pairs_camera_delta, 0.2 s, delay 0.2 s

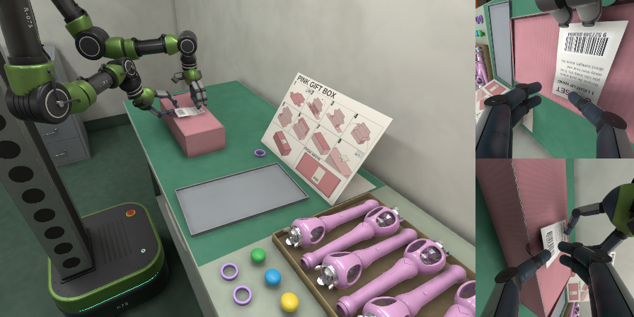R -259 -203 1134, 77 19 61, 46 -83 -32, 11, tips 0 -14 145, 12 13 146, -12 14 147. L -155 -223 1164, 28 96 8, -39 4 92, 40, tips 0 29 146, 12 -28 147, -12 -28 147. Base. Camera 628, 0 -81 -58

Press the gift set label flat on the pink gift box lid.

R: position x=+3 y=-1 z=+3 rotation rx=-0.1 ry=+0.0 rz=+0.1 grip=+2 thumb thumb_x=+0 thumb_y=-1 thumb_z=+0 index index_x=+0 index_y=+1 index_z=+0 middle middle_x=+0 middle_y=+0 middle_z=+0 | L: position x=-2 y=+7 z=+8 rotation rx=-0.3 ry=-0.1 rz=+0.2 grip=+26 thumb thumb_x=+0 thumb_y=+27 thumb_z=+1 index index_x=+0 index_y=+0 index_z=+0 middle middle_x=+0 middle_y=+0 middle_z=+0 | base forward=+0 left=+0 turn_left=+0.0
